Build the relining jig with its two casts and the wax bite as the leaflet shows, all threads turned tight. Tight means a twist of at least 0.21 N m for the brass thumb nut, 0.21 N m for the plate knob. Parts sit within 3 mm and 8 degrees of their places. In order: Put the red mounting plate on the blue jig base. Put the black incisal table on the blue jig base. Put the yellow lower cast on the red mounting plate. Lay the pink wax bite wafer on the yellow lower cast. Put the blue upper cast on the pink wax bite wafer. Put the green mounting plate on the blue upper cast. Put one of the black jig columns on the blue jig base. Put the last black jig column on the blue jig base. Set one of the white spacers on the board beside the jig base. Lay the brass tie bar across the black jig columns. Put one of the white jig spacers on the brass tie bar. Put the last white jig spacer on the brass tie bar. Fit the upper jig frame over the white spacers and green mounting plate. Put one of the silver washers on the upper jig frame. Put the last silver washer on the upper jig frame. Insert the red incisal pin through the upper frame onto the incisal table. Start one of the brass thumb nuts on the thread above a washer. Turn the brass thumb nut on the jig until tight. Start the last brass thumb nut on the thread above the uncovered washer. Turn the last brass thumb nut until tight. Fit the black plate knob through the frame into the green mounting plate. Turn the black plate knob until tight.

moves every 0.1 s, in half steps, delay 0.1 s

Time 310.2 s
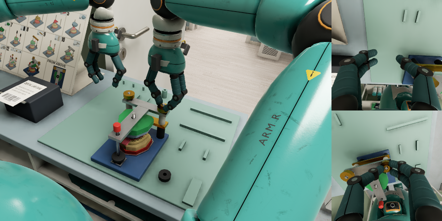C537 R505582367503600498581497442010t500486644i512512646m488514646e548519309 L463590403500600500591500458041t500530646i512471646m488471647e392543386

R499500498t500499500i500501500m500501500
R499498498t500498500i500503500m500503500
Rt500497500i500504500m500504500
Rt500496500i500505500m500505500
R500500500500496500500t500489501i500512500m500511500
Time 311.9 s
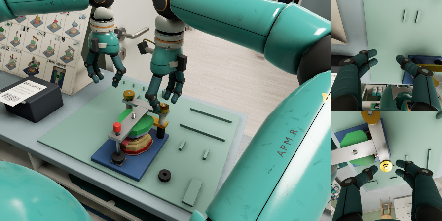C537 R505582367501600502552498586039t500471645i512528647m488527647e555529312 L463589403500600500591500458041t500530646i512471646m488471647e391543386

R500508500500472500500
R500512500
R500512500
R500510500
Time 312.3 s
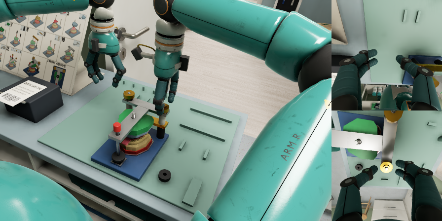C537 R505583367500600503528497596039t500471645i512528647m488527647e557532312 L463589403500600500591500458041t500530646i512471646m488471647e392543386

hold
hold
hold
R499500498500496500500t500505500i500495500m500495500
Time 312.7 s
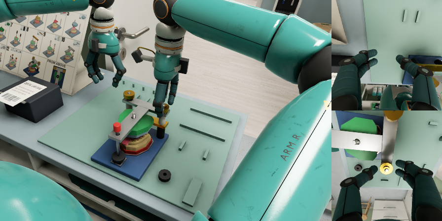C537 R505585367500600503528497596039t500471645i512528647m488527647e557532313 L463589403500600500591500458041t500530646i512471646m488471647e392543386

R499500498498492501500
Rt500505500i500495500m500495500
Rt500505500i500495500m500495500
Rt500504500i500495500m500495500
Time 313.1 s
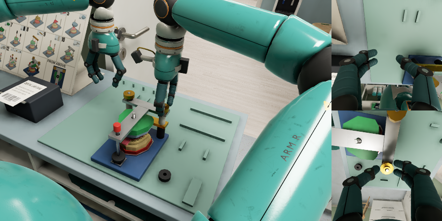C537 R505585367500600502525498597029t500476645i512523647m488522647e557533313 L463589403500600500591500458041t500530646i512471646m488471647e392543386

Rt500505500i500495500m500495500
Rt500502500i500495500m500495500
Ri500498499m500498499
Rt500507498i500495498m500495498
Rt500512496i500492497m500492497
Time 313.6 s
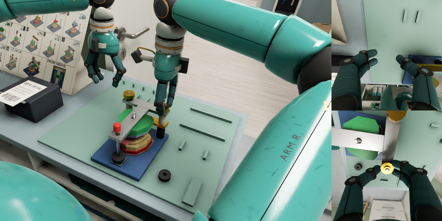C537 R505584367500600502525498597023t500478646i512518647m488519647e557533313 L463589402500600500591500458041t500530646i512471646m488471647e392543386

Rt500514495i500491497m500490497
Ri500490497m500489497
R498498501t500513495
R500496500
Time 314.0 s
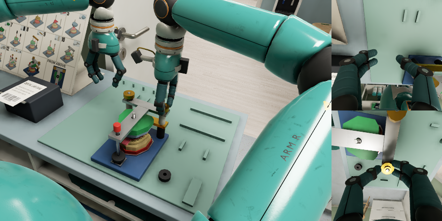C537 R505585367500600502525498597021t500480645i512518646m488518647e557533313 L463589403500600500591500458041t500530646i512471646m488471647e392543386

R500496500
R500496500
hold
hold
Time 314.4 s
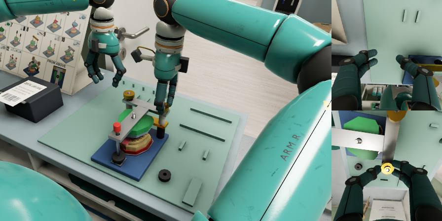C537 R505584367500600502525498597021t500480645i512518646m488518647e557532313 L463589402500600500591500458041t500530646i512471646m488471647e392543386

hold
R500490500e498490494
R500482500
R500478500
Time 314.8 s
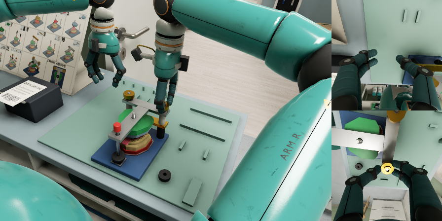C537 R505582367500600503525498597021t500480645i512518646m488518647e557532312 L463589403500600500591500458041t500530646i512471646m488471647e391543386

R500474500501500502500
R502462499502500504500
R506452500503500507500
R510456498508500514500
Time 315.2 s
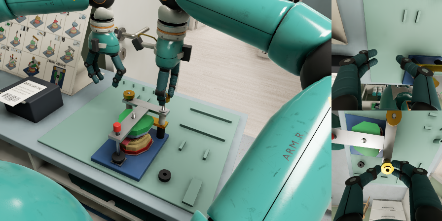C537 R505576367498600503525497597021t500480645i512518646m488518647e556530311 L463590403500600500591500458041t500530646i512471646m488471647e391543386

R514468497512500523500
R518478497511500528500
R518482497511500528500 L502500499
R518482497511500528500e541518457 L507492495498500494500
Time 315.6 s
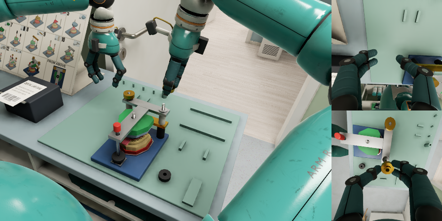C537 R508569367481598511525494597021t500480645i512518646m488518647e563531305 L463589402500600500591500458041t500530646i512471646m488471647e391543386

R518482497514500529500e540518456 L513484490495502487500
R516484498514500529500 L524474484492504480500
R516484498512500530500 L531468481488504475500
R516484498511498528500 L537466479487504473500
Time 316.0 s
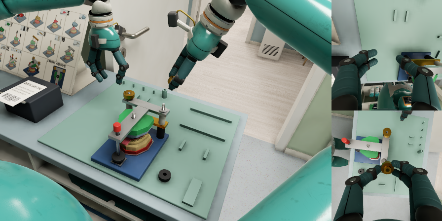C537 R511565366461590520527490596021t500480645i512518646m488518647e571535296 L467585400511599495589488457041t500530646i512471646m488471647e390543386

R516484498513500527500 L539464478488504470500
R516484496514500529500 L538464476488504470500
R516484496512500530500 L536464477487504468500
R516484498512500530500 L538464476487504468500
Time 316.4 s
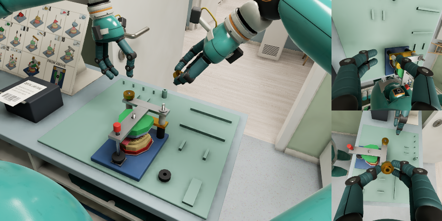C537 R514561366443577528529487595021t500480645i512518646m488518647e578541288 L476578395532594486583466456041t500530646i512471646m488471647e389544386

R516484498512500530500 L538464476487502468500
R516484496514498529500 L538464476488502470500
R516486496513498527500e515520464 L538464476488504470500
R514486497511498528500 L538464476487504468500
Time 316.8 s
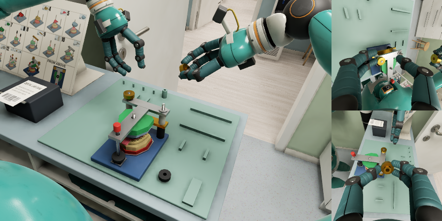C537 R517557365428560535532484593021t500480645i512518646m488518647e583548280 L484570389551583477572444459041t500530646i512471646m488471647e387547386

R514484497512500530500 L538466476489504468500
R514486498514500529500 L538466476489504468500e494512502
R514486498514500529500e513536478 L538466476490502470500
R514484498512500530500e512540482 L538464476490502470500
